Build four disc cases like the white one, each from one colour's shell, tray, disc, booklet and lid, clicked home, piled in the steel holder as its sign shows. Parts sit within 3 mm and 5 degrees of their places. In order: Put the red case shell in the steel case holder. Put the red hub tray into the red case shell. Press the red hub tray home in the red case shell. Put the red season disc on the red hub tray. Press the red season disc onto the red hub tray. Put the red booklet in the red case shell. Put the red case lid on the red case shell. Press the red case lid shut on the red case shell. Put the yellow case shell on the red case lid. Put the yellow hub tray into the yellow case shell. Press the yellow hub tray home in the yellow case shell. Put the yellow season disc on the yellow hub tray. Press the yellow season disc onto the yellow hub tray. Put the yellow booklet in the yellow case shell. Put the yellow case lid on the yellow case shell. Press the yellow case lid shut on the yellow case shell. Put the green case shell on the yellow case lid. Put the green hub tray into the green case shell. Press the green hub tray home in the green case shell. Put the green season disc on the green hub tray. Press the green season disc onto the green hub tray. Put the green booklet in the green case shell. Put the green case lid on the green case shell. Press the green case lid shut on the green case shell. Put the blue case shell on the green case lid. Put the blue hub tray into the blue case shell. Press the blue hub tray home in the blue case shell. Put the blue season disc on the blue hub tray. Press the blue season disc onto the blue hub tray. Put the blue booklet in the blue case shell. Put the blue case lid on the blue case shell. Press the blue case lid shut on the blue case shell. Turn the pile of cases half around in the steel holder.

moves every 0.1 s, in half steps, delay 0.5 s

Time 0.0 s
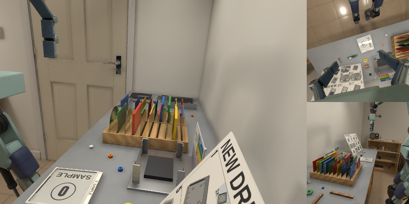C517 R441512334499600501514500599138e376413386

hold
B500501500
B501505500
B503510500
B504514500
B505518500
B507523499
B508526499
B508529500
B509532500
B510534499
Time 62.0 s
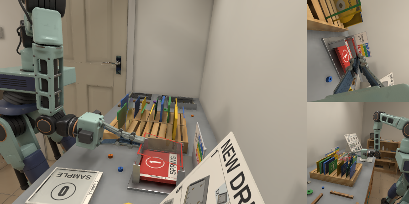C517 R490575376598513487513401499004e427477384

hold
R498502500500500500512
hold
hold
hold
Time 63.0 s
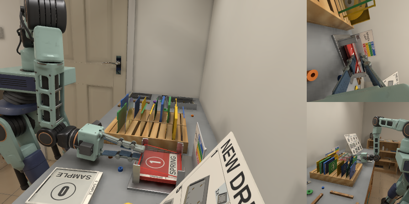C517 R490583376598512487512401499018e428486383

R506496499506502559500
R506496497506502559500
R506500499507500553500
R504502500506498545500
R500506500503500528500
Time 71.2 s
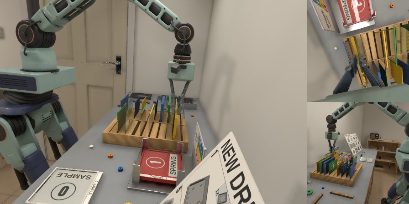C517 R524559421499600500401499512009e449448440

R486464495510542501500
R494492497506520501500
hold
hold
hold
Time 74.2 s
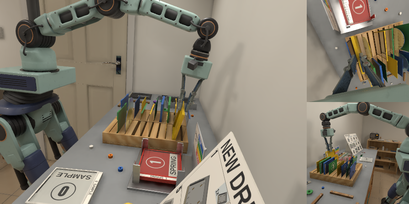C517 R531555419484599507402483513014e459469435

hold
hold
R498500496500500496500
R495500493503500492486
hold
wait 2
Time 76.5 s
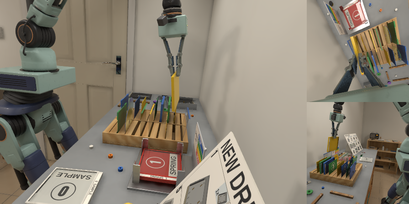C517 R519522421515599499406515531008e428426443

R463500470539570496500
R465502470539568494500
R469506469539568492500
R471510465541566490500
R472514461543566488500
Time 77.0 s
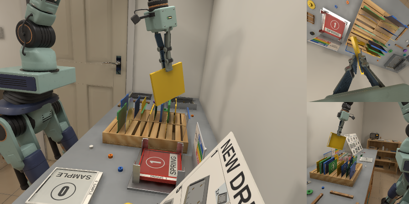C517 R510518416524596514451500587008e418420441

R476518457541566488500
R478522456542566486500
R479528452544566484500
R481536444544566484500
R486546438544566482500
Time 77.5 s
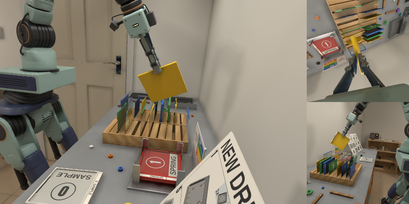C517 R501519407545585526512465593008e409417437

R490556437540564478500
R490576433537560475500
R492596435531554475500e559574413
R495612449517540473500
R495616465504528476500
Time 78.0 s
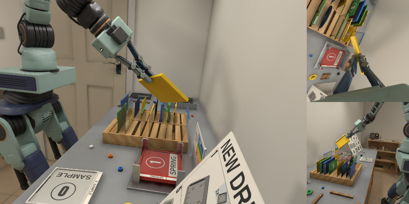C517 R494526394572567520552430549008e406418429

R496600482498518480500
R497576492498508484500
R498542500499504492500
hold
hold
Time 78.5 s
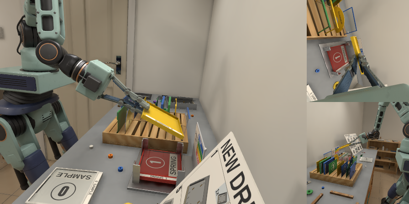C517 R492546379588548498548412500008e418434408

hold
R500518496499496486500
R499536494497494474500
R496546496498496478500
R498544500
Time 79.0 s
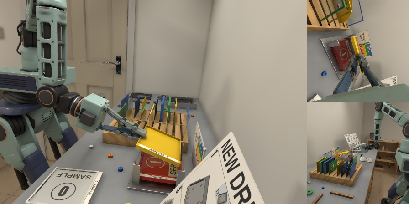C517 R491566375593535487535406496008e426454395

R498542502500500498500
R500544500500500500500
R502532498
R502520498500500500510
R502506498500502500509
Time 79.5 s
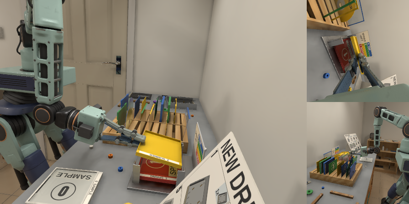C517 R491572374597523490523403498008e427469387

hold
R502500502500500500500
R500500502500500502500
R500496502502502518500
R500492502505506537500
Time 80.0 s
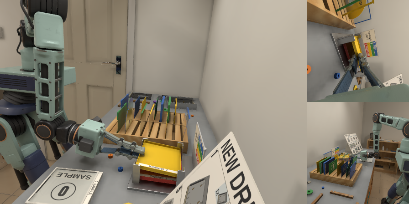C517 R491582374597521490521402498009e428479384

R502494502503504549500
R504496498505502555500
R506498497507502557500
R506498497507500557500
R506502499507500553500e486440545
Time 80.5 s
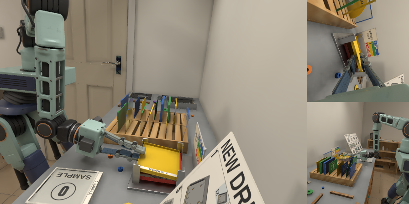C517 R491582374596527489526404497017e429475386

R506504499506500547500
R500504498503500528500
R494506501
R487508505
R486504503
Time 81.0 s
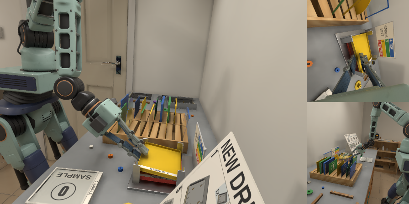C517 R492580374572569490568427492017e431448405

R490482501
R500460500500500498500
R532464497499500488500
R561480494498500480500
R549494495
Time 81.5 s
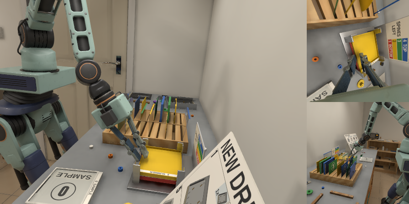C517 R492582375555583492582444490017e428443407

R518498498499500494500
hold
hold
hold
hold
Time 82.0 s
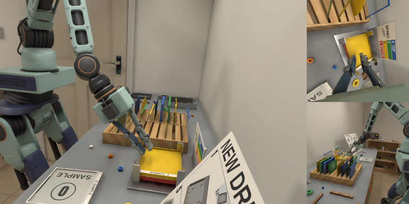C517 R497575374562578491578438490017e427441409

R498500498
R498502498
hold
hold
hold
R501482508494482501500
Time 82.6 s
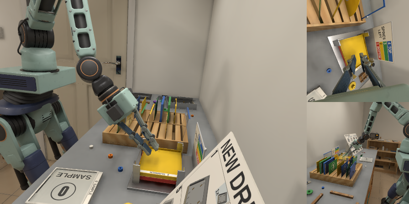C517 R499575374564577491576436491017e428442409

R504462518487462505500e470476495
R510444537480442504497e469468509
R519436556476428504500
R523436575475424506500
R525440579475424508500
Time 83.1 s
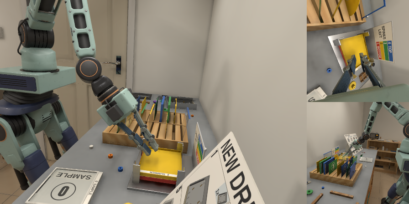C517 R499575374564577492576436492017e428442409

R526446583475422508500
R524454583475422508500
R524466585475422508500
R526474587475422506500
R529488591475422506500
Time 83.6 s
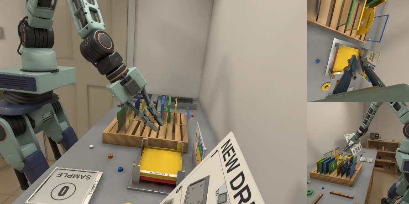C517 R503561386560579511569442543014e423434414

R531496593477422506500
R533500594477424506500
R535502596476422504500
R533506594476424500500
R533506592476424500500e541524556
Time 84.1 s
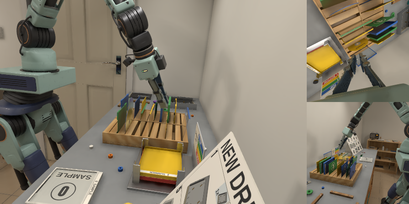C517 R511549411536588529514464592014e428431427

R534506586476424500500
R534510586476424498500
R531514575476426498500
R528514563476428498500
R520512544478436498500
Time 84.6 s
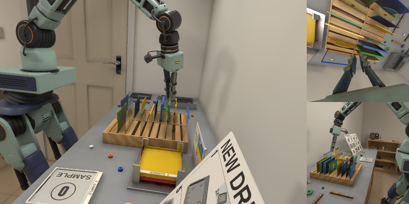C517 R520549436511596526447484583014e439436439

R510510525482450500500
R503506508492474501500
R504502502498492500500
hold
hold
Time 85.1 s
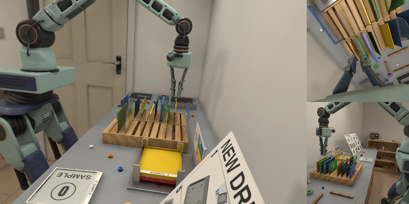C517 R528552455500600508406497535014e448444453

R500516498
R500532496
R500538498
R500532500
R500520500
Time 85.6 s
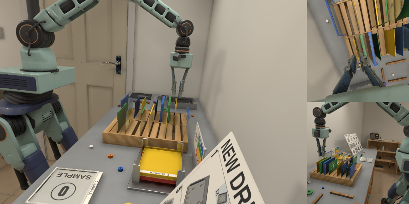C517 R529553458499600500401499512014e450447457

R500508500500500500486
R500502500
hold
hold
hold
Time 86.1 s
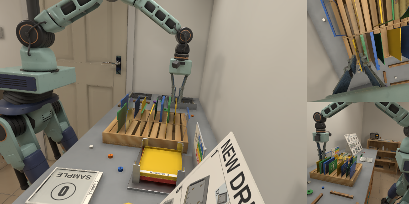C517 R529561458498600500401499512014e452450457

hold
hold
hold
hold
hold
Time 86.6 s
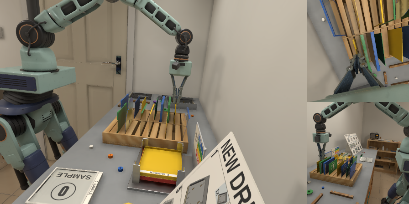C517 R529562458498600500401498512001e453450457

R502498500
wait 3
R500466500
R500428500
R500394500
R500380500500502500500
R498380500502510500500
R494392495506522499500
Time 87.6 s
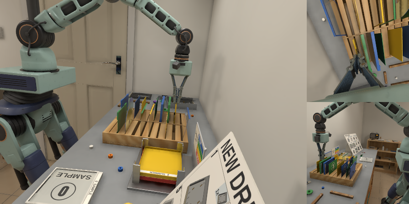C517 R529561458498600500401498512001e453450457

R485426485514544499500e469466489
R474454473522566498500e462460480
R463472462528578501500
R456476452530580503500
R453480447532576503500
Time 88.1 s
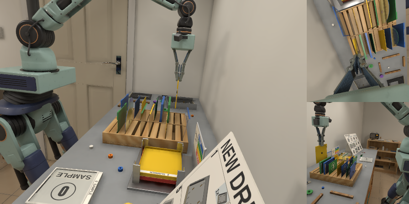C517 R529531458500600501402499518001e445440456

R453486445534574503500
R453492441536574503500
R458496438538572502500
R462500438540570500500
R464506434540572498500
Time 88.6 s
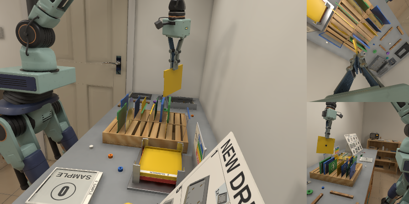C517 R521520449508597522433489573001e433429450

R466510432541570496500
R469514429543570494500
R471518427543568492500
R473522421543568490500
R476526419544568486500e495510463
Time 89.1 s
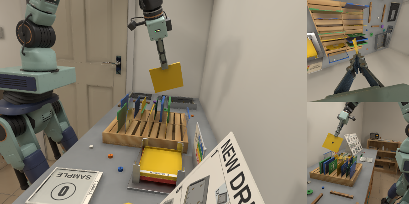C517 R509519432531585543493457590001e419421440

R478534414542570484500
R481548408540568482500
R479562402536566477500
R481578404526560476500
R482592412514552479500
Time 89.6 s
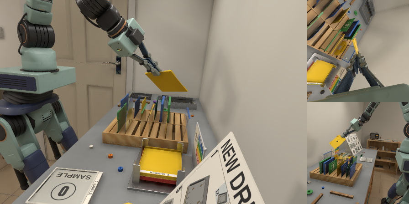C517 R501523414563565542536428559001e410419431

R485608430504540484500
R487614449497530490500
R491602469495520493500
R495580485494512495500
R498546496496506498500
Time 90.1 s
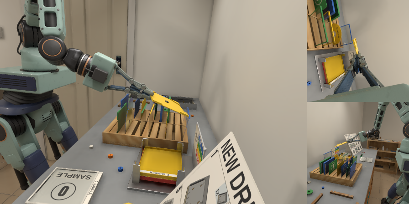C517 R494541387592538508538408501001e415430413

hold
hold
hold
hold
hold
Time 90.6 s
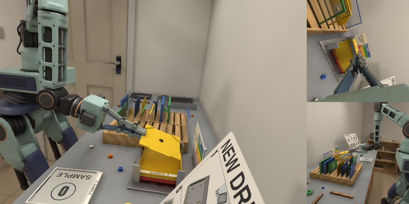C517 R491567376594530487530405496001e427457395

R504506500500500496500
R506514501503500494500
R504526500505502494500
R500534500504502496500
R498540500502502496500
R498538498502500496500
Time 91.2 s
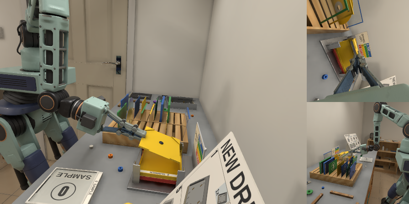C517 R491567377595530487530405496001e428458394

R500524498
R500510496
R502506496496500502500
R502508498494500501500
R502506500494500501500
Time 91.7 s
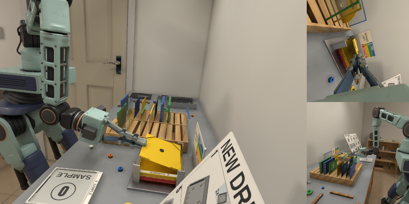C517 R492576377596526486525403493001e430468390

R502504500496498500510
R500502500498498500508
hold
hold
hold
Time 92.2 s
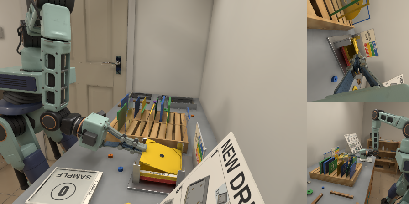C517 R492579376596526486525403496001e431473389

hold
R500500500500500502500
R500498500502500516500
R500496500505500533500
R502494500506500543500
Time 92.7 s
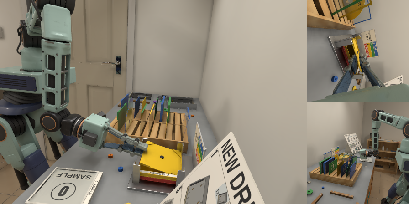C517 R492579376596526487526403497014e431473389

R502496498505502549500
R504498498505502553500
R506498499505500551500
R506500499506500547500
R504504498506500541500
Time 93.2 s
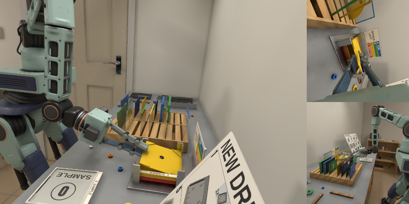C517 R492579376590541488540409495014e432465393

R498506500504500524500
R492506499
R490508503
R490504503
R492492503e486490497
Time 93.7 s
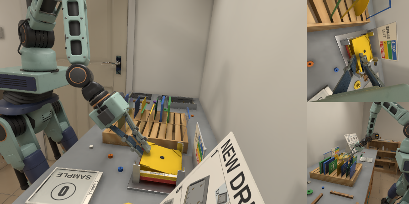C517 R494578376564577491576436490014e431444410

R500478500500500498486e482484498
R531476495499500492500
R559482494499500488500
R547492496499498492500
hold
